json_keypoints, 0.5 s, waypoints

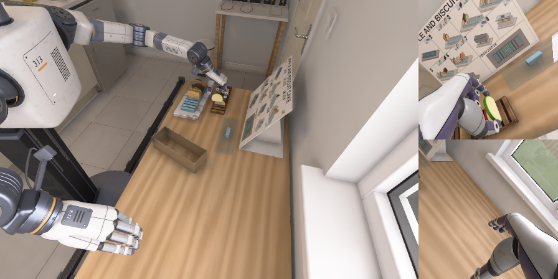R 369 -432 249, 0 0 -100, 100 0 0, 96, tips 15 -12 123, 21 106 124, 4 106 125, -13 107 122, -28 104 102. L 655 260 100, 1 0 -100, -96 27 -1, 33, tips 15 -14 124, 15 -79 125, 6 -44 65, -10 -41 58, -22 -40 52. Base. Camera 562 -599 732, 5 67 -74, 100 -4 3
{"right": {"points": [369.4, -432.4, 369.4, 311.3, -432.4, 249.4, 427.3, -432.3, 249.4], "thumb": [14.9, -12.0, 123.1], "index": [21.1, 105.6, 124.2], "middle": [3.9, 106.3, 125.3], "ring": [-12.6, 106.7, 121.6], "little": [-28.1, 104.4, 102.2]}, "left": {"points": [654.1, 260.0, 220.4, 629.2, 267.1, 100.3, 680.3, 252.8, 100.6], "thumb": [15.2, -13.5, 124.4], "index": [15.1, -79.3, 125.1], "middle": [6.4, -43.8, 64.9], "ring": [-10.0, -41.2, 57.5], "little": [-21.6, -40.5, 52.3]}, "base": [0.0, 0.0, 0.000]}

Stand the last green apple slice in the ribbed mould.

{"right": {"points": [369.2, -432.0, 369.5, 311.2, -432.1, 249.5, 427.2, -432.0, 249.5]}, "left": {"points": [560.9, 298.8, 242.4, 542.5, 304.5, 122.4, 579.7, 292.9, 122.5], "thumb": [15.3, -23.2, 123.3], "index": [15.5, -69.6, 124.0], "middle": [6.4, -44.8, 62.5], "ring": [-10.0, -42.1, 55.8], "little": [-21.4, -41.0, 51.2]}}
